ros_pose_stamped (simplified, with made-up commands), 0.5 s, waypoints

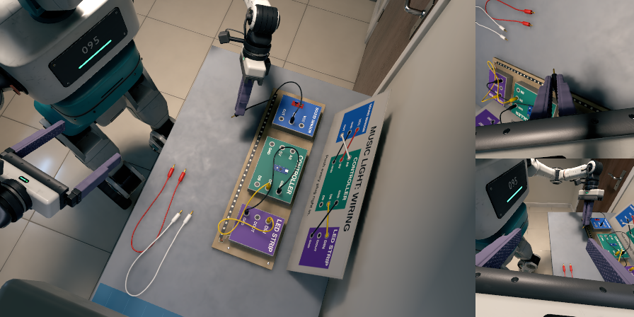R 315 -169 357, -15 86 -49, 99 16 -4, 128. L 431 191 126, 14 -49 -86, -62 64 -46, 10. Camera 732 -214 1071, -21 28 -94, 78 63 2
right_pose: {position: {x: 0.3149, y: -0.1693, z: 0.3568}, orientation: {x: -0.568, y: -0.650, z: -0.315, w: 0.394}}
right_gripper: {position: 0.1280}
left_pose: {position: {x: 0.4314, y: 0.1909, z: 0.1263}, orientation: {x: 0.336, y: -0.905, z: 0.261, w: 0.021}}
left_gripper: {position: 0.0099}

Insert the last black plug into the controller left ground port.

right_pose: {position: {x: 0.3150, y: -0.1694, z: 0.3568}, orientation: {x: -0.569, y: -0.650, z: -0.315, w: 0.394}}
left_pose: {position: {x: 0.4834, y: 0.1962, z: 0.1501}, orientation: {x: 0.131, y: -0.952, z: 0.194, w: -0.196}}
left_gripper: {position: 0.0000}
